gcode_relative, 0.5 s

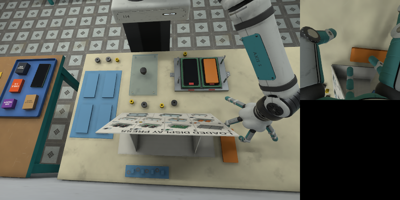R 582 428 63, -1 -1 -100, 66 -75 0, 96, tips 0 -56 147, 113 -36 129, 33 45 146, -33 45 147, -113 -37 129. Base. Camera 759 119 739, -39 -10 -92, -3 99 -10

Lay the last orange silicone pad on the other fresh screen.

G91 G1 X41.0 Y-10.1 Z-9.9 A0.2 B0.0 C-20.0 S96.4
